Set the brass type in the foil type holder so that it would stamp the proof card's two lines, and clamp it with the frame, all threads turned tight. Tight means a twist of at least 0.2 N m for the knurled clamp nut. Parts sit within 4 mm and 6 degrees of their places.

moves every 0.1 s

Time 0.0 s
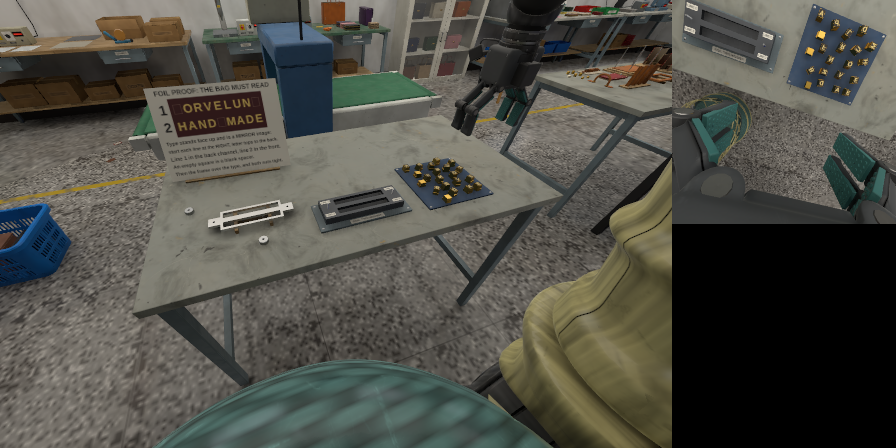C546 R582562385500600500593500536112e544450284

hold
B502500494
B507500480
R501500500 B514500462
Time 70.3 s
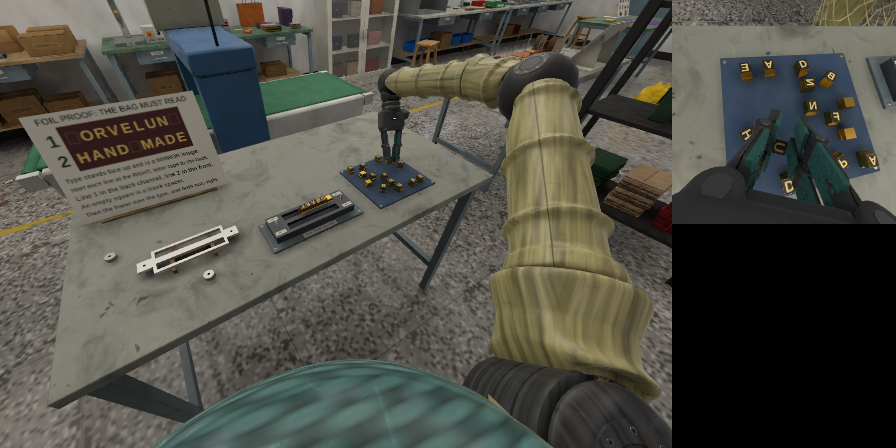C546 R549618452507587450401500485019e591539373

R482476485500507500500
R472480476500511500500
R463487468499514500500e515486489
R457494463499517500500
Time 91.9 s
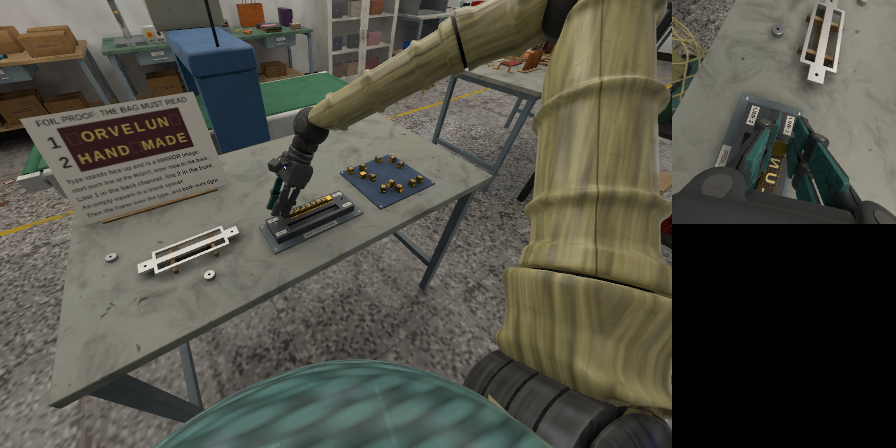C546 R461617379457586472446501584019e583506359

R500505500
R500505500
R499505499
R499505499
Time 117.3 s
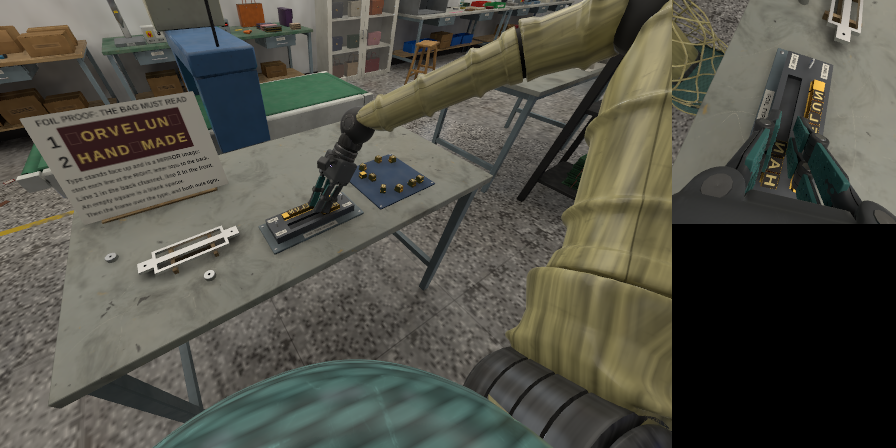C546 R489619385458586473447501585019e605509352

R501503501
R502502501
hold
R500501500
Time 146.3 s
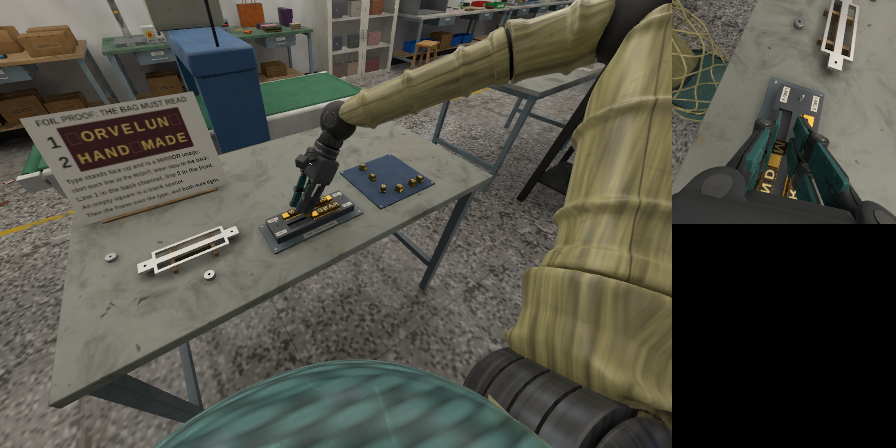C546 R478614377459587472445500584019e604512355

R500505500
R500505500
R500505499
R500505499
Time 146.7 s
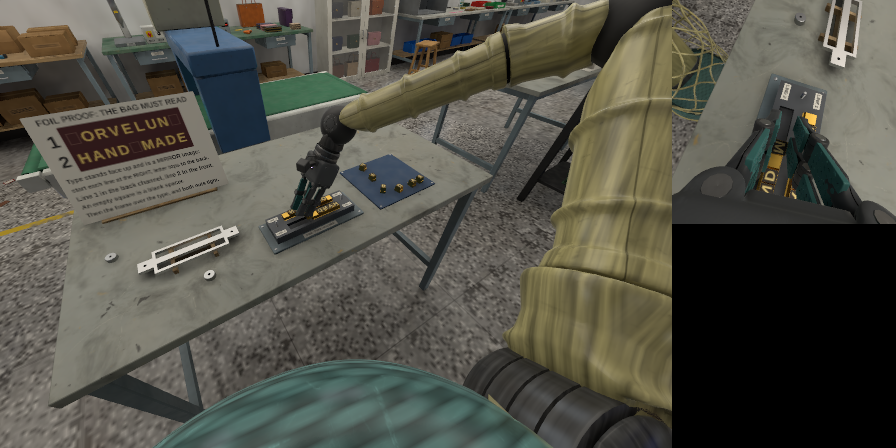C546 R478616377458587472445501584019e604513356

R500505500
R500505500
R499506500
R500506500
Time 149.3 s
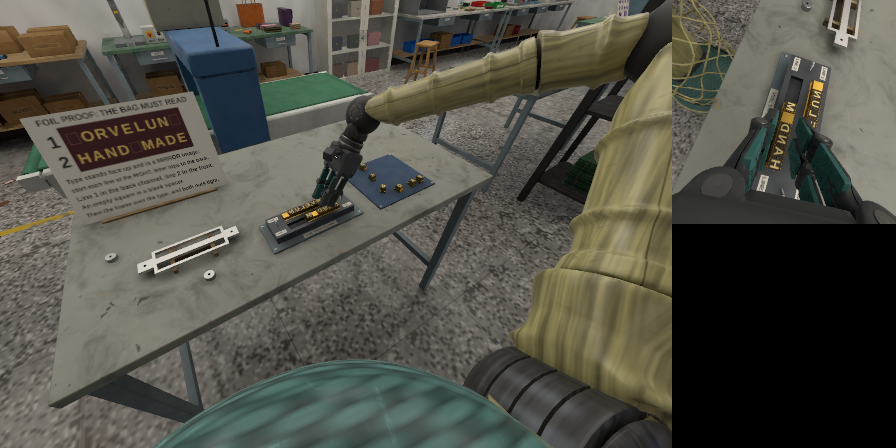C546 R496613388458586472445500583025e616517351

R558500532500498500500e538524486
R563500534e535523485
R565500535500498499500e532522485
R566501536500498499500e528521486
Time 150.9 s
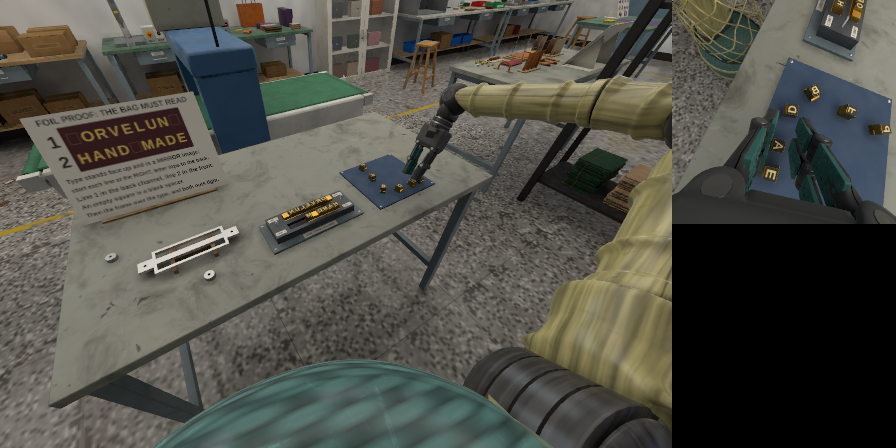C546 R564619425460587470439500580025e642540340

R499503499
R498506499499501499500
R498509500
R499510500500500500500
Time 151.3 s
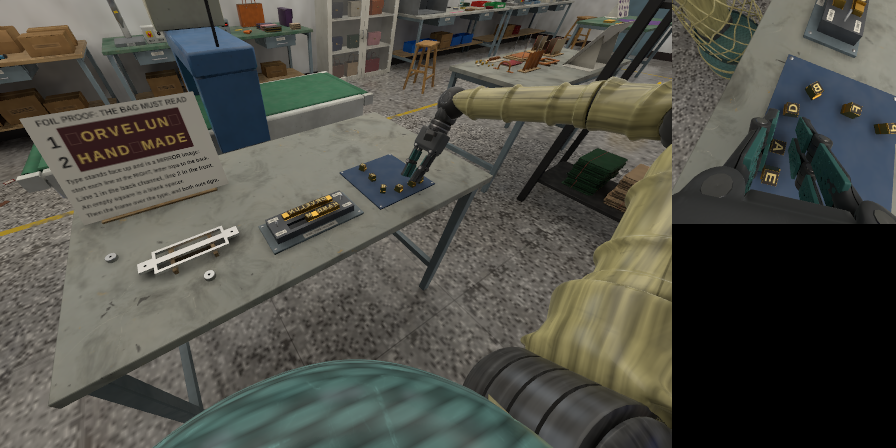C546 R564622425460587469440501580025e642540341

R500509500
R500505500
R499502499
hold
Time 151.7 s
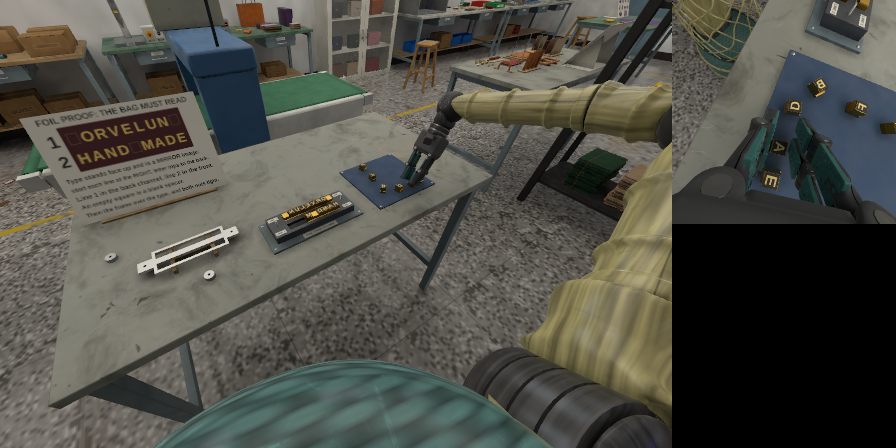C546 R564624425460587470440500580025e641541341

hold
R499499500500500500475
R499499500
hold
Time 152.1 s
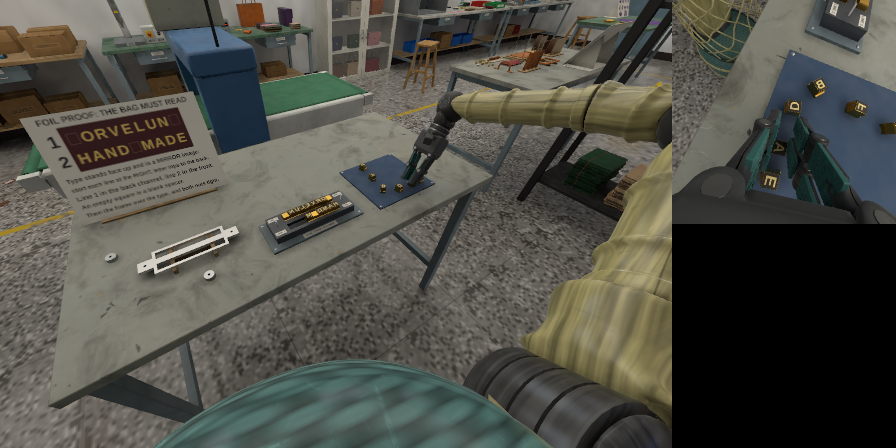C546 R563624425460586470440500580019e641541341

hold
hold
hold
R500491499
R499483499
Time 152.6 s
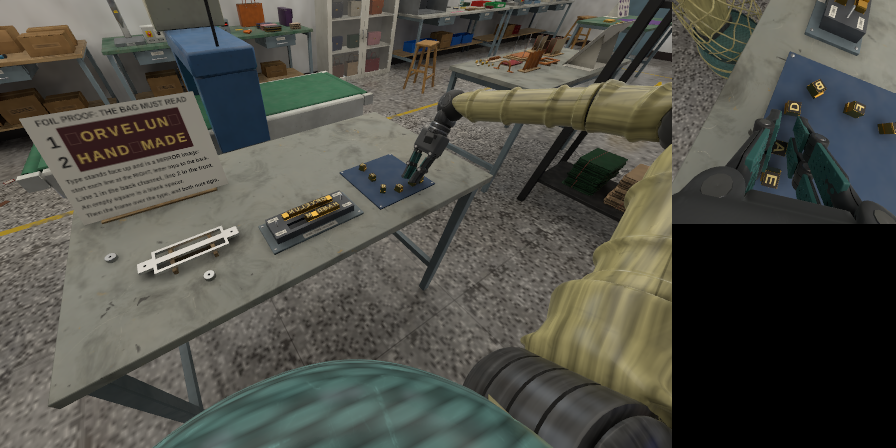C546 R564622425460586470440500580019e642540340

R496477498
R491476495
R480476489e501494496
R469479483500501500500
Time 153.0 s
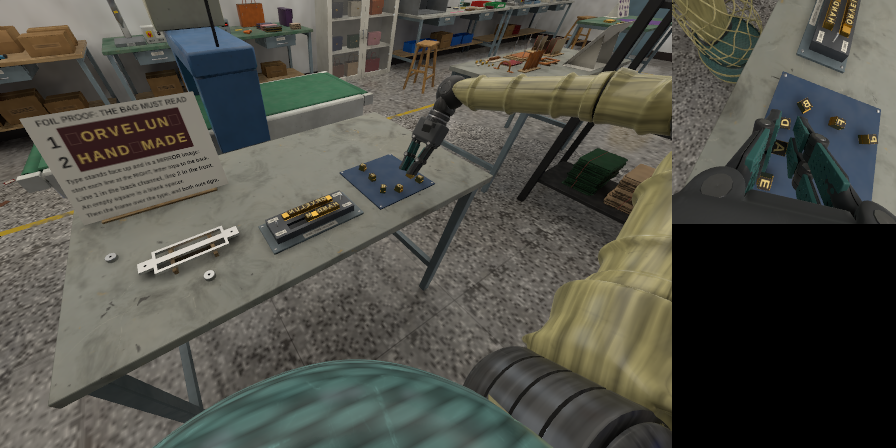C546 R558612422460587470440500580019e642537339

R459488478
R453494474500501500500
R447498471
R444499468500502501500
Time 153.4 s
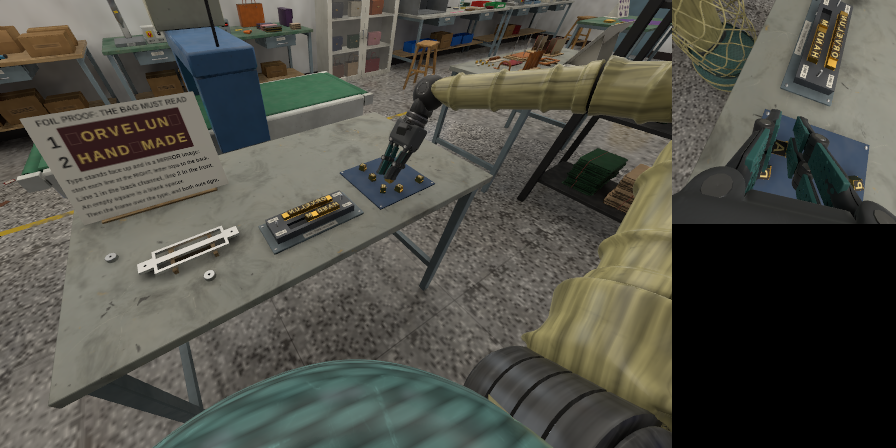C546 R537610410460587471441501581019e638532340

R440499467e484487509
R438499465500502501500
R437499465
R438499465
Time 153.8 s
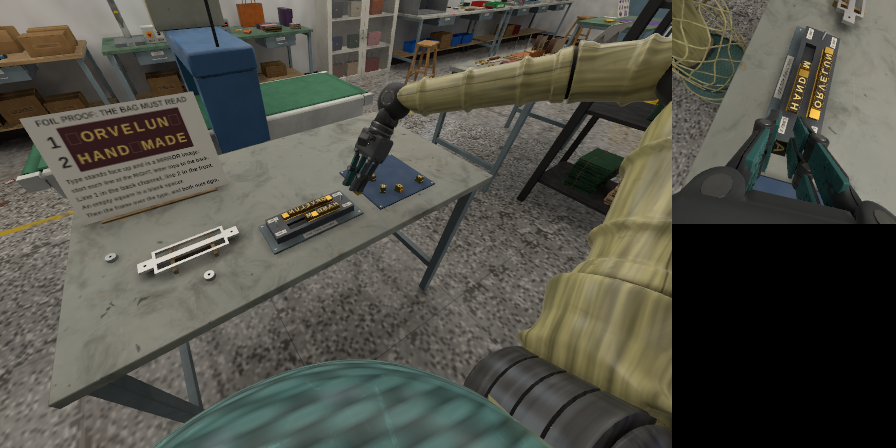C546 R510610395460587471443501582019e629524345

R440499467500502501500
R442500468e468483514
R446500470
R451502473500501501500
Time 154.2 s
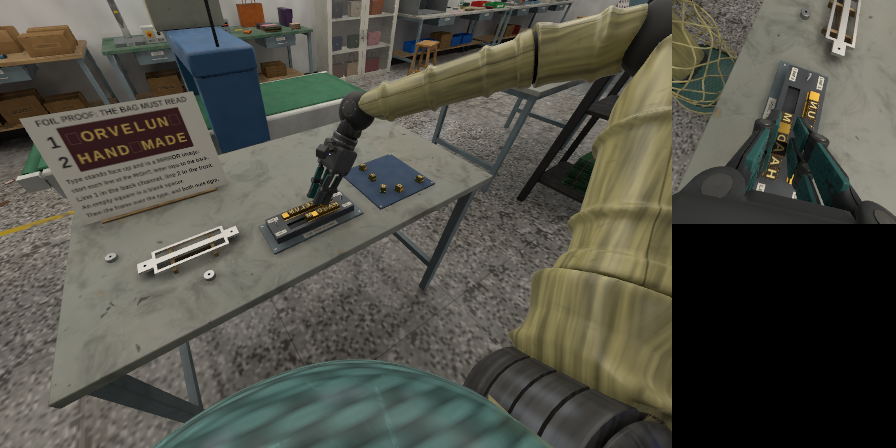C546 R487611382459587472444501583019e613515351

R458503477
R466505481500501501500
R478505488
R489505495
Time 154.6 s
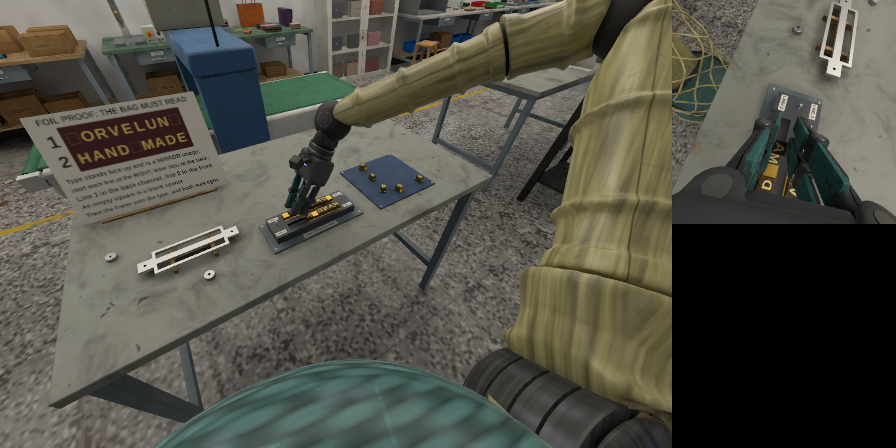C546 R475613375459587473445500584019e601510355

hold
hold
R500500500
hold
hold
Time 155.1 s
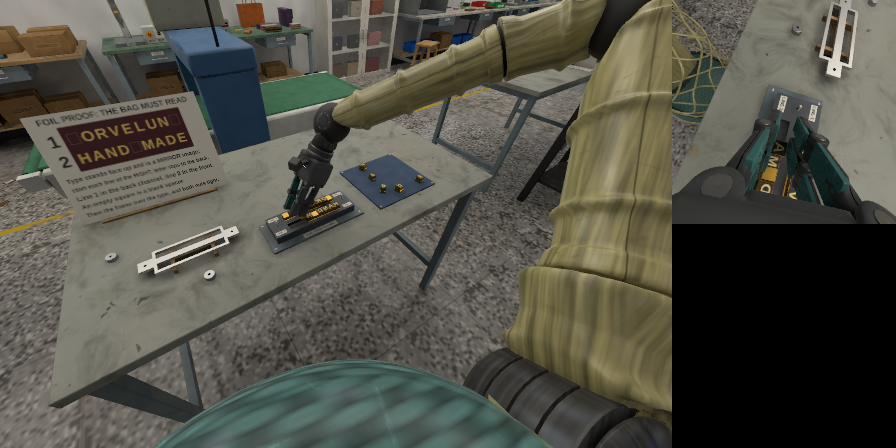C546 R474613375458587473445500584019e601511355

R500502500500501499500
R500504500
R500505499500500499500
R500505499
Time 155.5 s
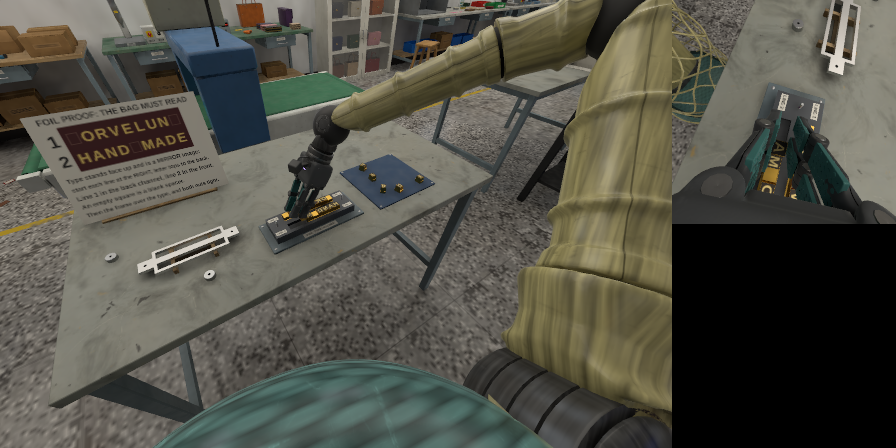C546 R474615375459587473446501584019e600510356

R500505500
R499505500
R499505500
R500505500
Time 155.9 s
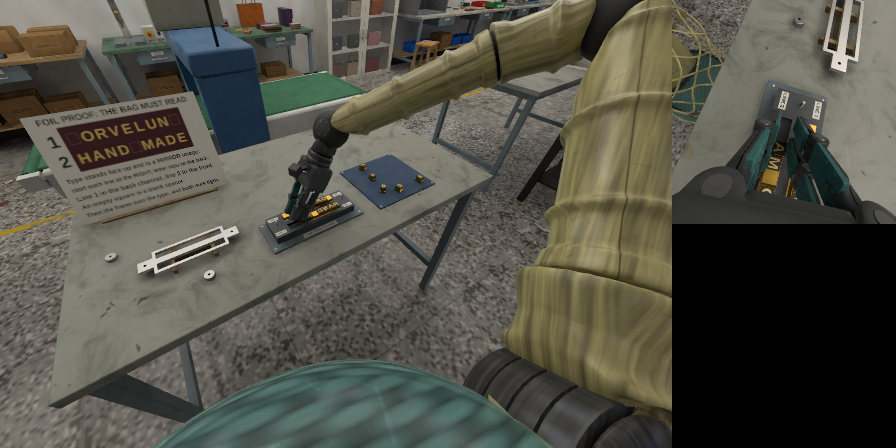C546 R474618375459587473446501584019e599511357

R500506499
R500506499
R501505500
R502503501
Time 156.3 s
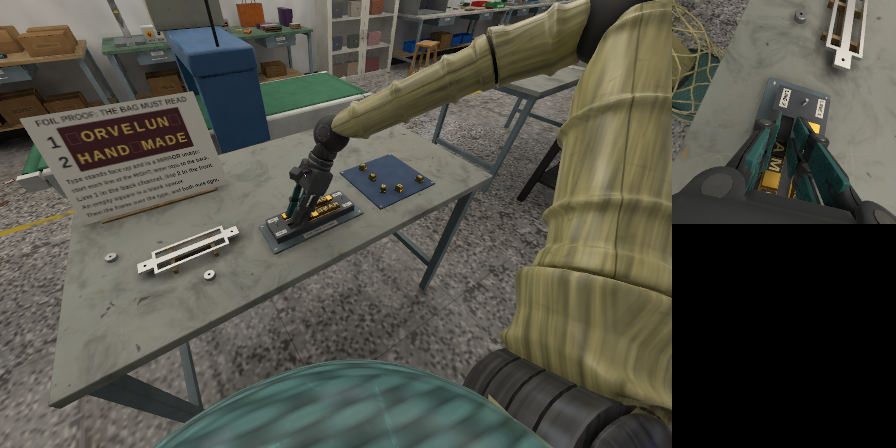C546 R475620375459587473446501584019e599512357

R501502501
hold
R500501500
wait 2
R500501500500500500510
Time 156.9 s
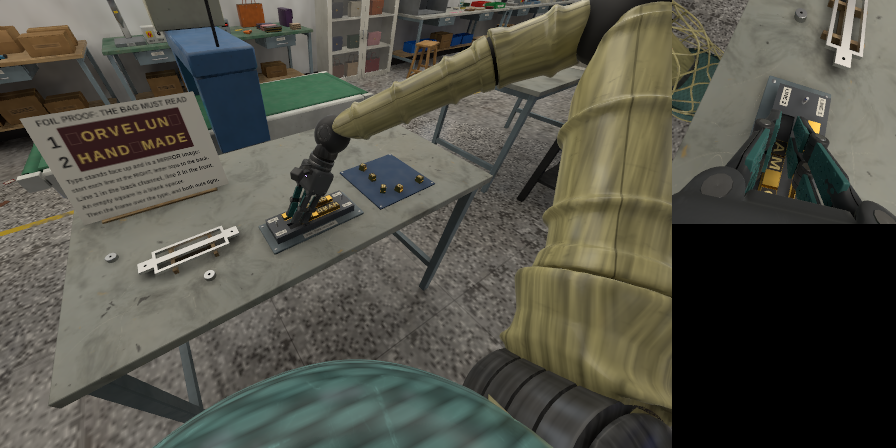C546 R475620375459587473446501584019e599513358

R500501500500500500506
hold
hold
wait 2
R499496500
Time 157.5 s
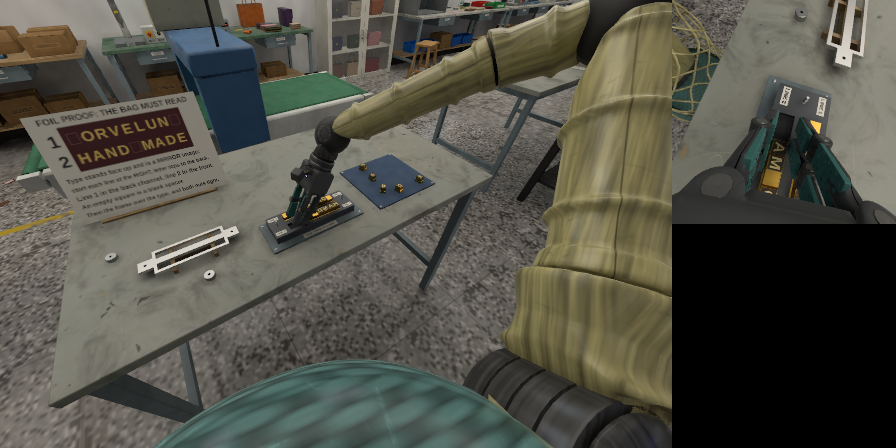C546 R475621375459587473446501584025e599513358

R500492500
R504488502
R510487505500499500500
R523488512500498500500
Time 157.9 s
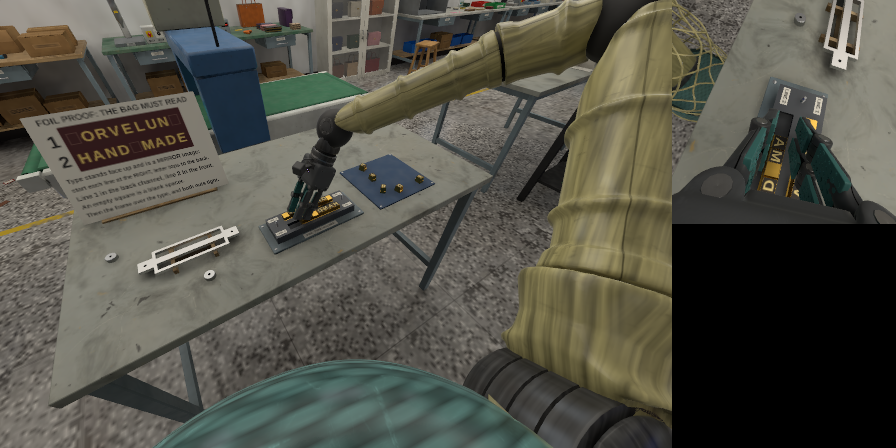C546 R477616376459587473445501584025e602512356

R537490520500497500500e533513490
R549494527500496500500e540520488
R557498531500496500500e541523487
R563500535500495500500e540524486
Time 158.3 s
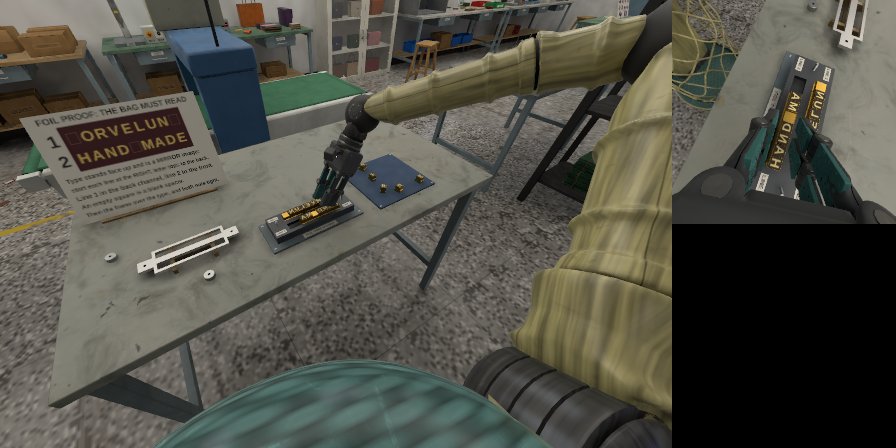C546 R497613387460587471441500581025e618519350

R566500536500494499500e536523486
R568501537500494499500
R567501537500495499500
R564502535500495499500
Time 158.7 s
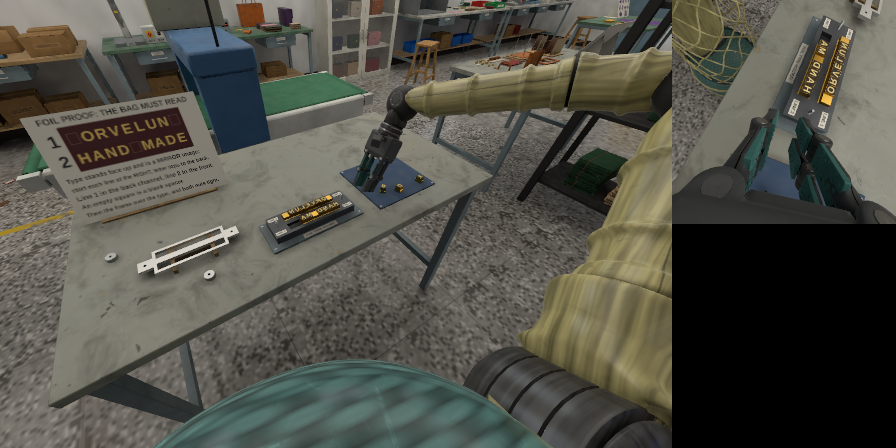C546 R525613404462587468435500576025e633529344

R559504532500495499500
R551507527500496499500e511516497
R542509522500497499500
R526510514500497499500
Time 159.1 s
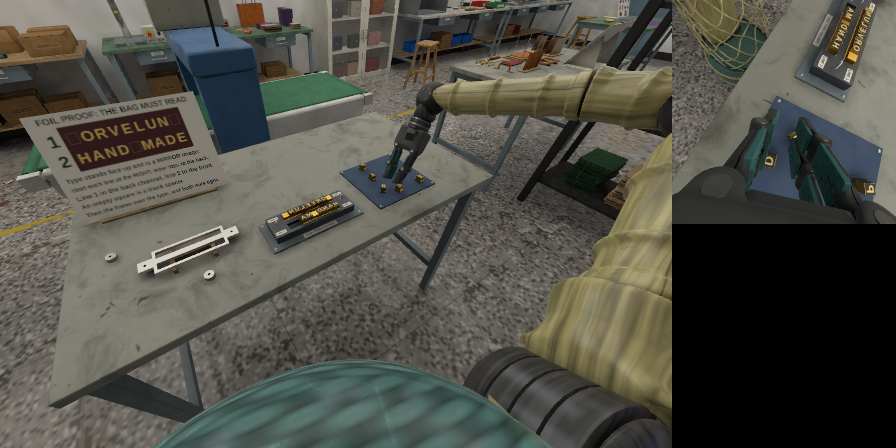C546 R548616416463586465431500572025e638536342

R511509507
R502505502
R500501500
hold
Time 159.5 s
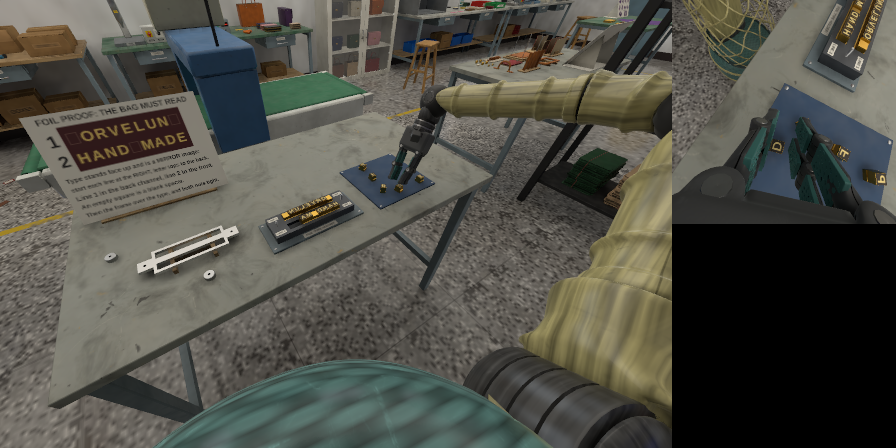C546 R551618418465587465430500571025e638537343

hold
R500503500
R500506499
R500509499
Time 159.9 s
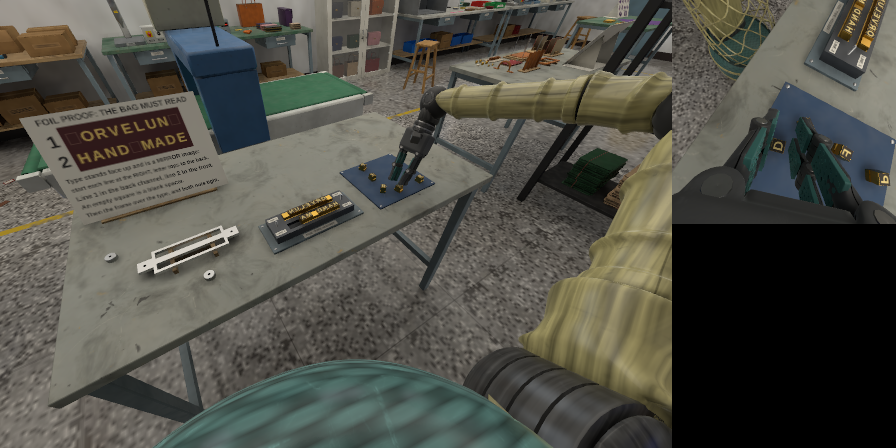C546 R551620418465587465430500571025e638537343

R499511500
R499509500
R499506499
R500502499
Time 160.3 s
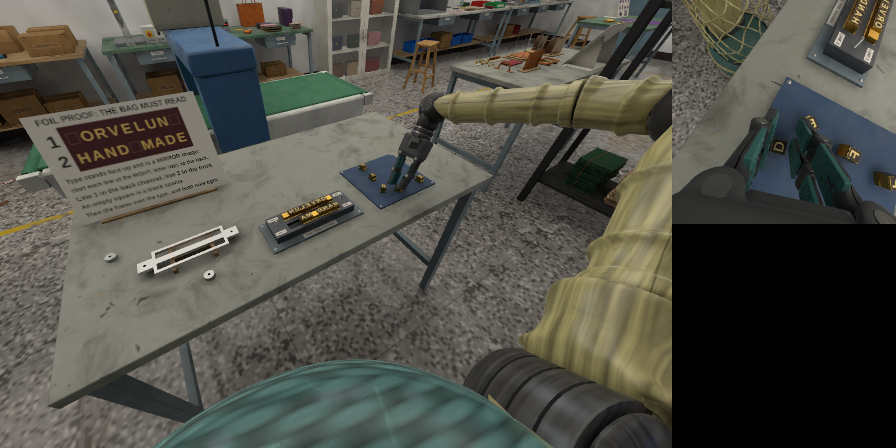C546 R551624418465587465430500571025e638538344

hold
R500499500500500501475
hold
hold
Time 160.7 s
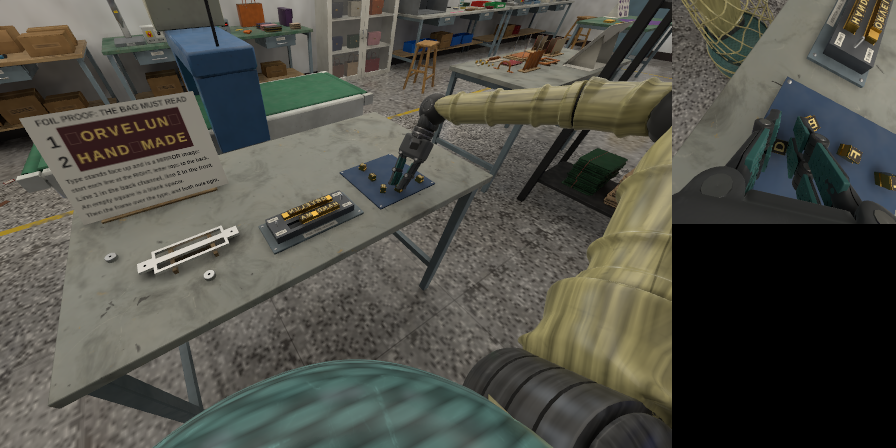C546 R551624418464586465430500571019e638538344

hold
hold
hold
R499492499
R498484499
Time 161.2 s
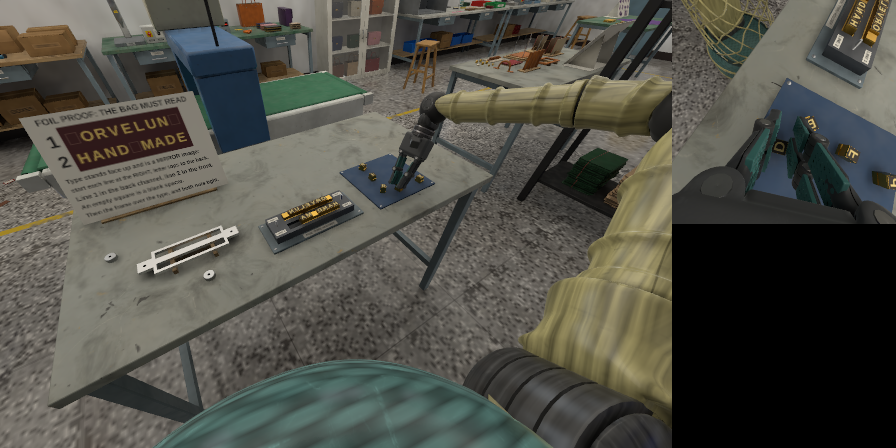C546 R551622417464586465430500571019e638538343

R496477498500501499500
R491475495
R479476488500501500500
R467480481500502500500e497491499
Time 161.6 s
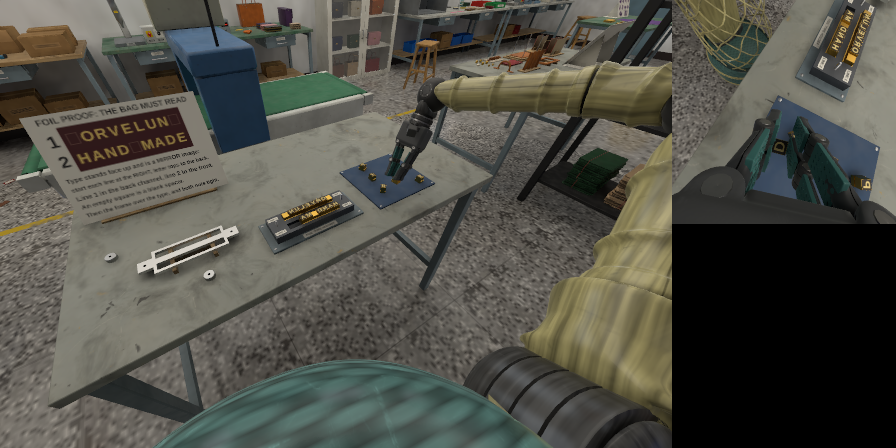C546 R545612414464587465431500572019e638534342

R457487477500503500500
R449495473500504500500
R443499469500504501500
R440499467500504501500
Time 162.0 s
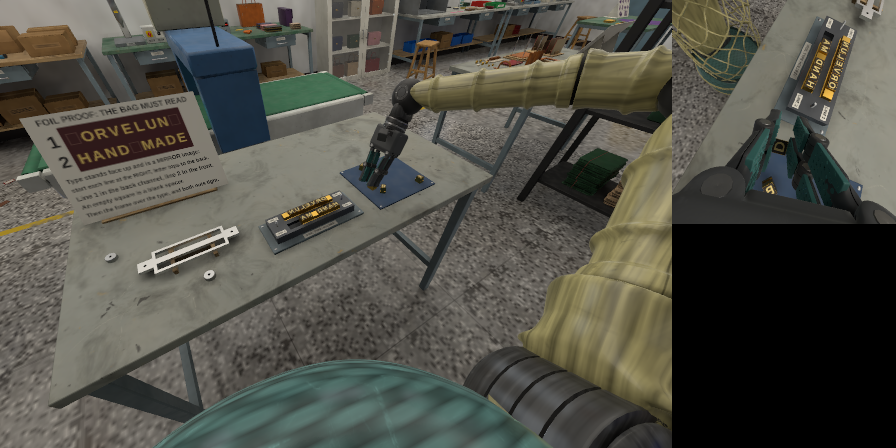C546 R523610402462587467435500576019e633528344

R438498466500504501500e476483511
R436499465500505501500e472482513
R437499465500505501500e468480513
R439499466500505501500e465479513
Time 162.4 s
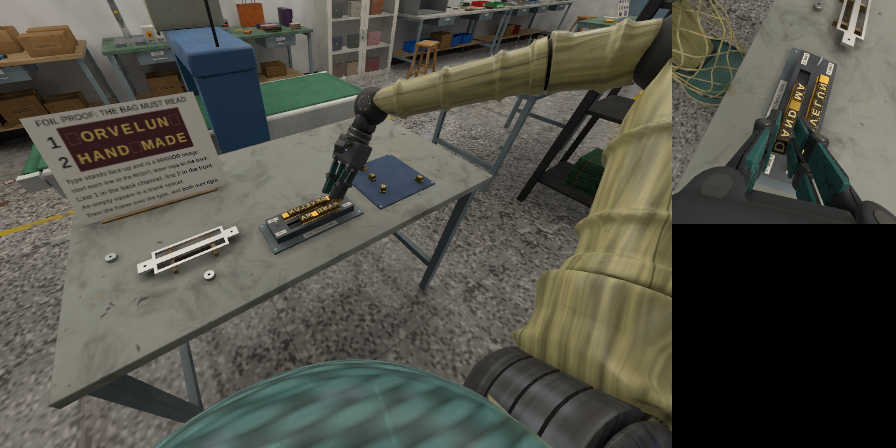C546 R496610387461587470440500580019e620519349

R443500468500504501500
R448502471500504501500
R455504475
R463504480500503501500
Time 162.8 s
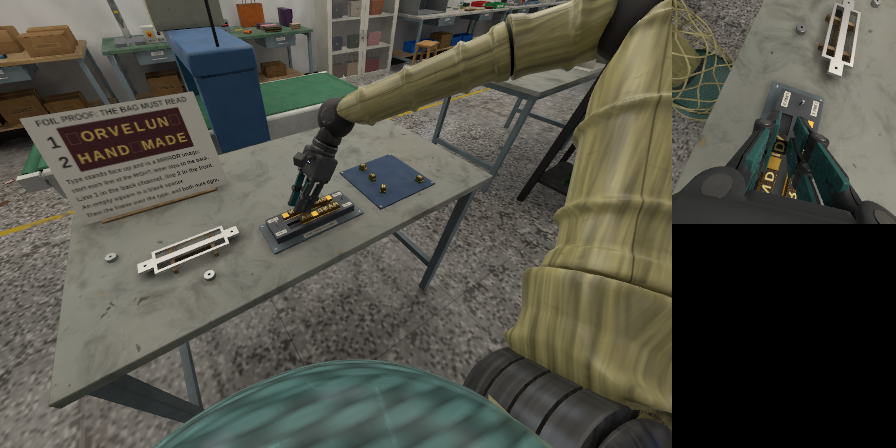C546 R475612375459587472444500583019e603511354

R476505488
R489505494
R497503498
hold
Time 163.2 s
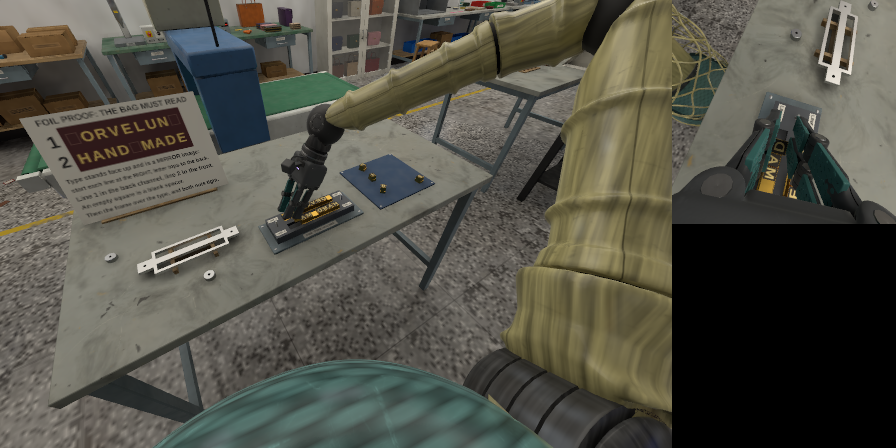C546 R471613372458587472445500584019e597509356

hold
R499500500
R500502500
R500505500500500499500
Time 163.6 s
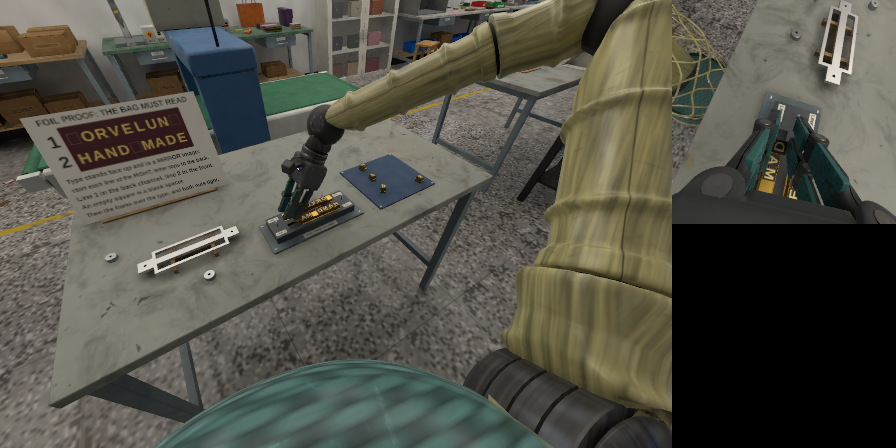C546 R471614373458587472445500584019e597509356

R500506500
R500505500
R500505500
R500505500
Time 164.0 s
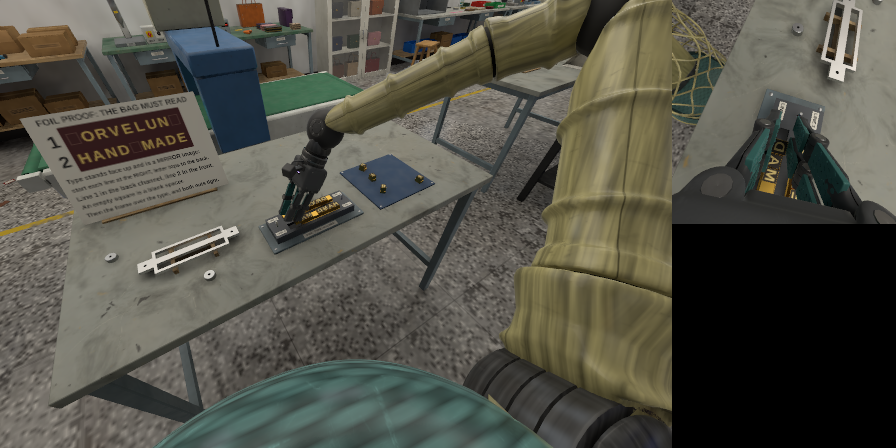C546 R471617373459587472445501584019e596510357

R499505500
R499505500
R500506500
R500506500
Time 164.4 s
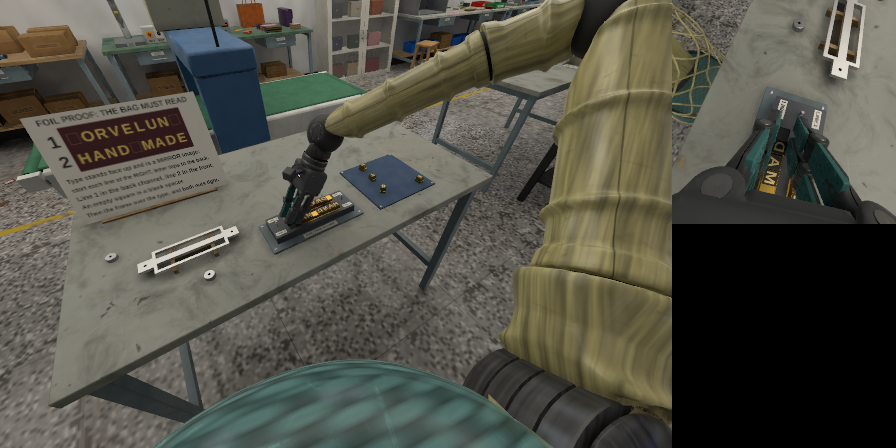C546 R471619373459587472445501584019e595511358

R501505500
R501503501
R501501501
hold
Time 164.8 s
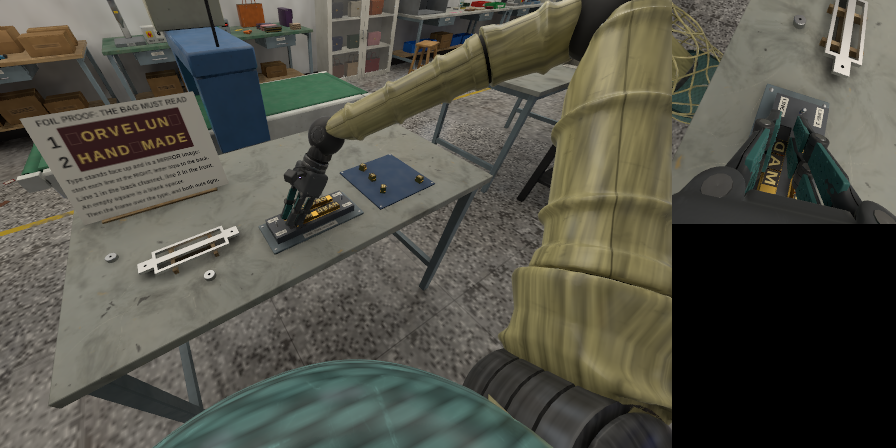C546 R471620373459587472445500584019e596511358

R500501500
hold
hold
R500500500
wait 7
R500500500500500500510
R500500500500500500506
hold
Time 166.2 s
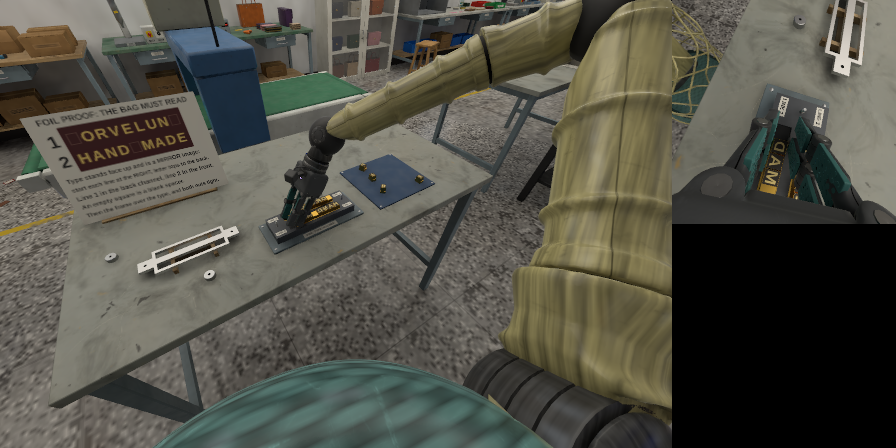C546 R471620373458587472445500584029e596512358

hold
hold
hold
R500496500
R500492500
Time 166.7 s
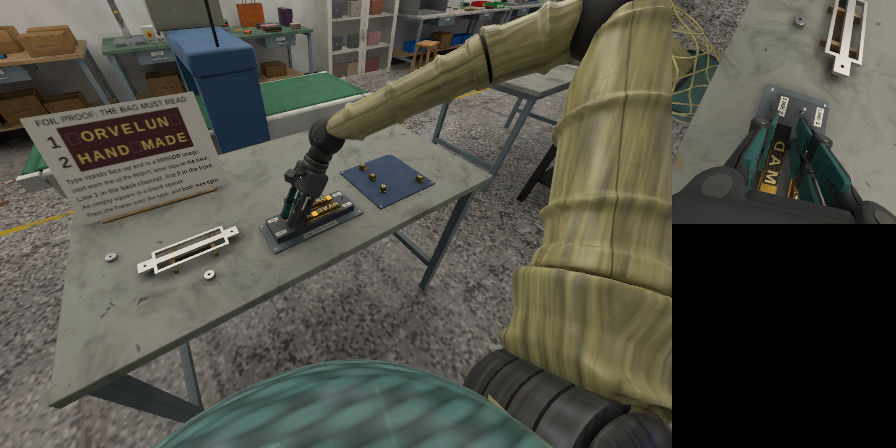C546 R471620373459587472445500584025e596511358

R502489501500502500500
R506488504500506500500
R515489510500514500500
R525490516500523500500
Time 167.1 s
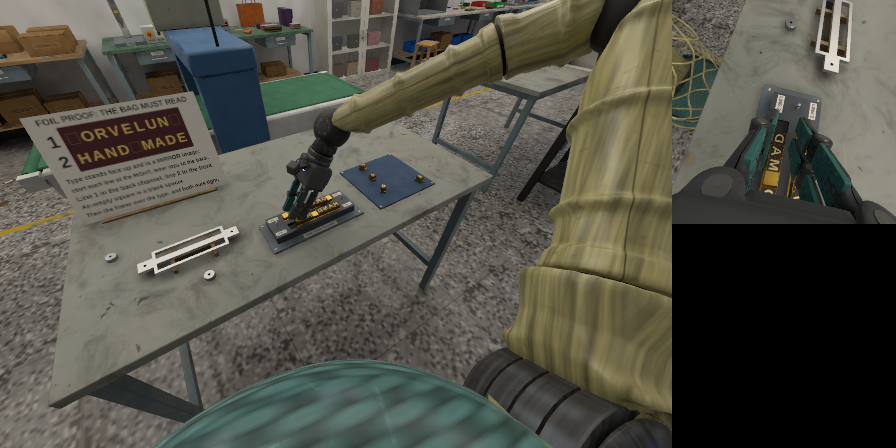C546 R475615375456587477454500589025e600508354

R532493522500529500500
R537497525500533500500
R542499529500538499500
R546500530500541499500
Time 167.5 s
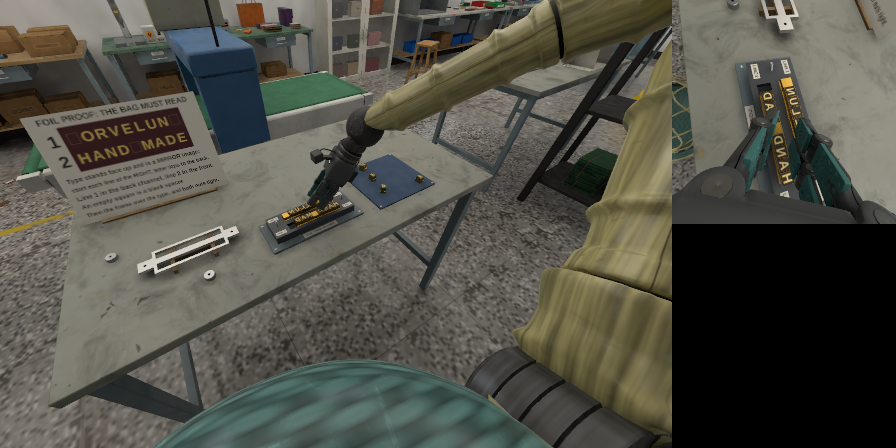C546 R490614386450587500502501600025e607495340

R549499532500544499500
R552500533500545499500
R553499533501545498500
R553499533501544498500
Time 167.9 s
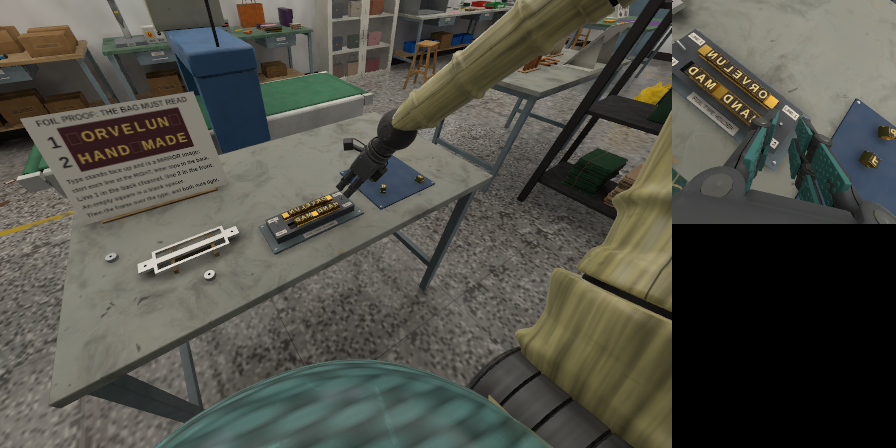C546 R513614400460587530563502578025e591474325

R553499532501544498500
R554500532500545498500
R556500532500546498500
R557499532501547498500
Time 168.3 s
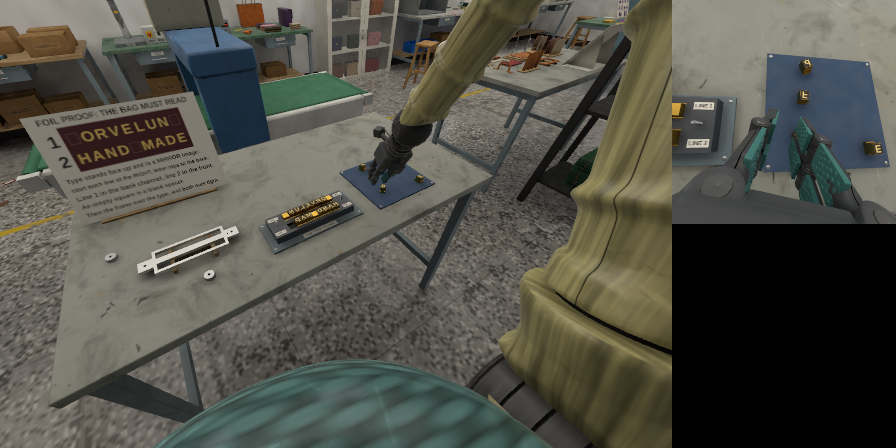C546 R537614414488587547598502522025e559464320

R556500530501547498500
R553500528500545498500
R549501526500542498500
R545503523500539498500e432535526
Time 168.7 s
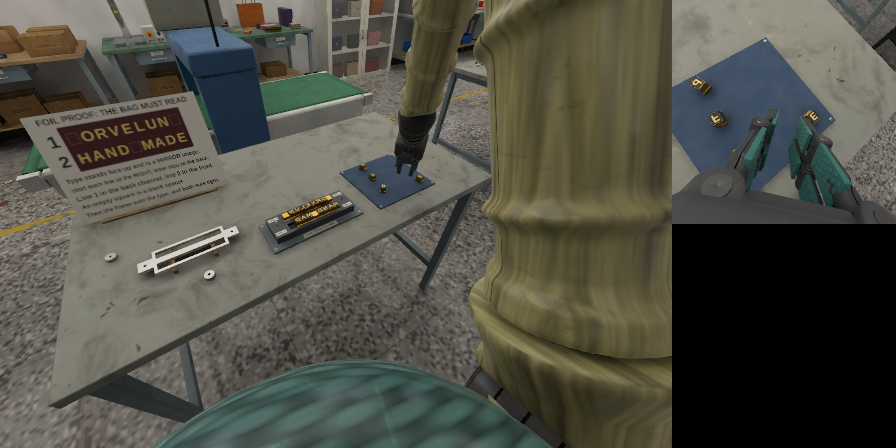C546 R560613427520587544590501457025e526471327

R539505520500534498500e446538528
R533509517500529498500e456539528
R524511513500522498500
R514511507500513498500
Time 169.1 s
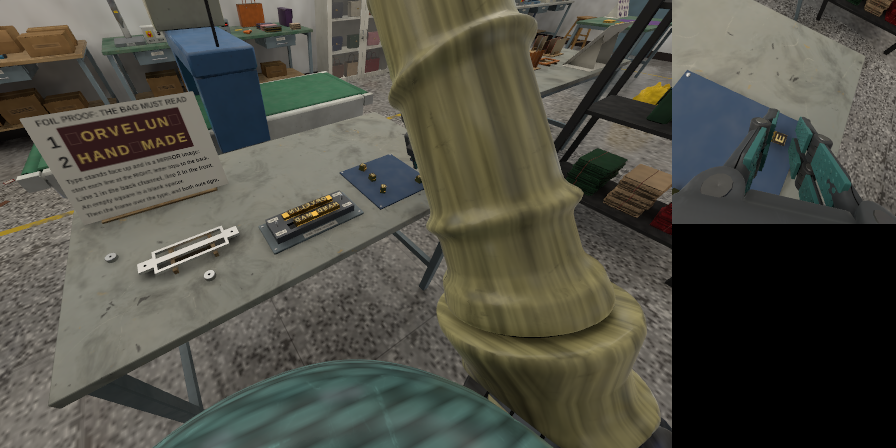C546 R575617434538587531564500423025e510485338

R506509502500506499500
hold
hold
R499500500
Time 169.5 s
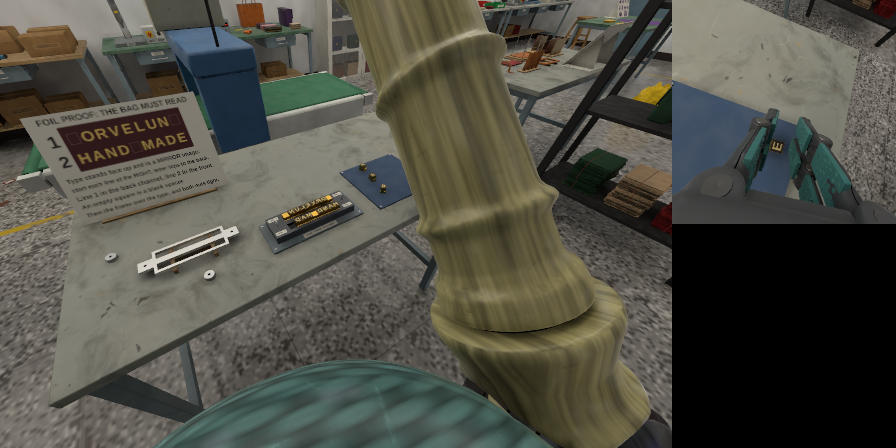C546 R577619435540587529560499420025e507489340

hold
R499502500
R499505500
R498508500
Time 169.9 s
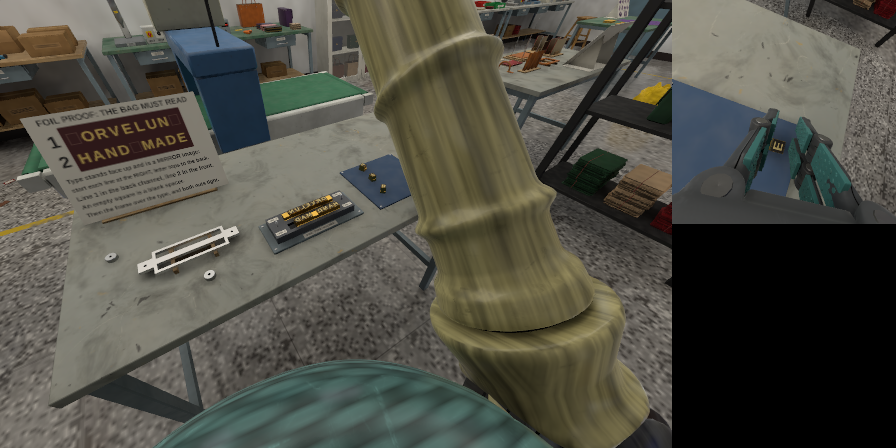C546 R577620435540587529560499420025e507489341

R499511500
R500511500
R500508500
R500504500
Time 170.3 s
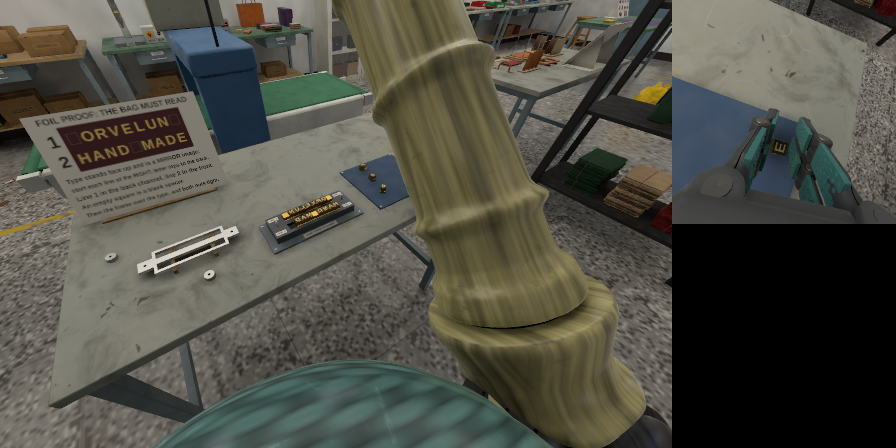C546 R576624435540587529560499420025e507492343

hold
hold
R499500499501500500475
hold
